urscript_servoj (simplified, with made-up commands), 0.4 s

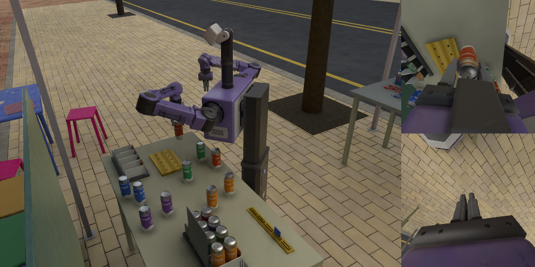R joints 116 98 81 129 48 134 -125, 348 -391 231, 0 -1 -100, 96 30 0, 7. L joints 119 35 74 128 -42 -92 53, 338 60 197, 0 0 -100, -88 -47 1, 49. Torso joints 737. Base. Camera -505 1496 1057, 38 -78 -49, -91 -41 -6
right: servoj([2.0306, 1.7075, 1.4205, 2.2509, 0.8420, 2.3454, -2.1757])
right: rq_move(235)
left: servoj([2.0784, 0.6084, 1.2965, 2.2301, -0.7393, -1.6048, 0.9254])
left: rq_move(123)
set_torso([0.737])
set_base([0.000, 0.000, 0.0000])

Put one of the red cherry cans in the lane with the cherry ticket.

right: servoj([2.0309, 1.7081, 1.4215, 2.2516, 0.8412, 2.3472, -2.1768])
right: rq_move(231)
left: servoj([2.1814, 0.7136, 1.0975, 2.0304, -0.7029, -1.6001, 1.3523])
left: rq_move(144)
set_base([0.000, 0.000, 0.0002])
